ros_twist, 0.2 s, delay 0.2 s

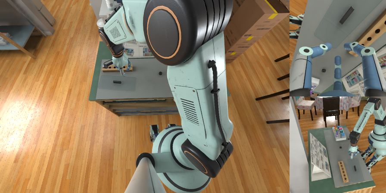R 422 327 958, 0 -2 -100, 100 4 0, 35, tips 0 -25 146, 22 13 147, -22 13 147. Base. Camera 29 208 1493, 36 -2 -93, -4 -100 0

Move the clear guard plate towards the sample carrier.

twist: {linear: {x: -0.013, y: 0.113, z: -0.143}, angular: {x: 0.00, y: -0.03, z: -0.28}}
gripper: {position: 0.034}
thumb: {thumb_x: 0.000, thumb_y: 0.000, thumb_z: 0.000}
index: {index_x: 0.000, index_y: 0.000, index_z: 0.000}
middle: {middle_x: 0.000, middle_y: 0.000, middle_z: 0.000}
cmd_vel: {linear: {x: 0.000, y: 0.000}, angular: {z: 0.00}}
